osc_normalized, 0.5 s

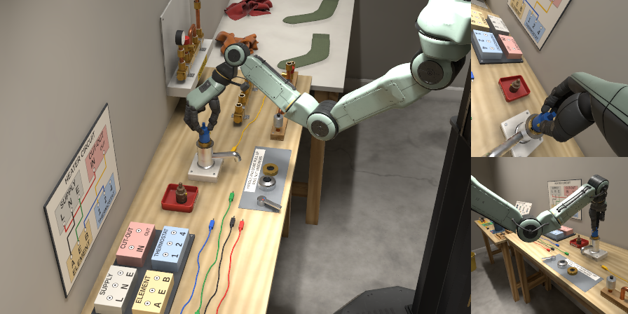R 653 -360 183, 0 0 -100, 98 17 0, 15, tips 19 37 149, 31 69 150, 8 73 150, -13 52 68. Base. Camera 866 1448 1471, -14 -78 -61, -98 18 -1

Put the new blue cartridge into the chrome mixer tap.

[0.001, 0.003, -0.074, 0.000, 0.000, 0.000, 0.99, 0.000, 0.000, 0.000, 0.000, 0.000, 0.000, 0.000, 0.000, 0.000, 0.000, 0.000, 0.000, 0.000, 0.000, 0.000]
